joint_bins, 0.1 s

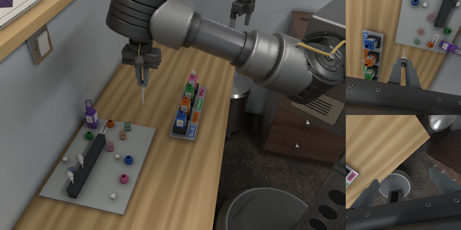R joints 107 33 -112 99 -76 12 155, 541 -265 204, 0 0 -100, 0 -100 0, 110. L joints 116 40 -122 103 -72 16 90, 525 326 226, 0 0 -100, 87 50 1, 10. Torso joints 766. Base. Camera -69 847 815, 48 -55 -68, -73 -68 3

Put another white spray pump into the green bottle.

128 128 128 128 128 128 128 255 126 119 135 131 127 128 142 1 128 128 128 128
